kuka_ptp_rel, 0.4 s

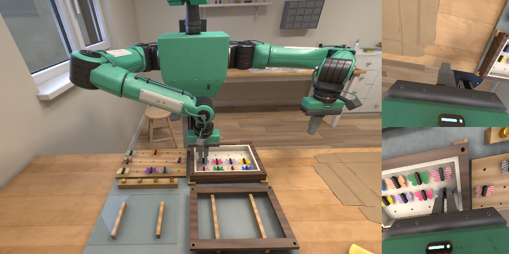R joints 98 13 -111 102 94 -70 87, 501 29 55, -1 0 -100, 1 -100 0, 7. L joints 86 76 -80 116 -89 95 -139, 488 412 164, 1 0 -100, 1 -100 0, 0. Torso joints 584. Base. Camera 1024 -3 528, -85 -2 -53, 0 100 -3

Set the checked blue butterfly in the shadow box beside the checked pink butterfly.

R: PTP_REL {A1 -0.04, A2 -0.23, A3 -0.60, A4 -0.21, A5 -0.08, A6 0.61, A7 -0.02}
R: GRIP(4.3)
L: GRIP(0.1)
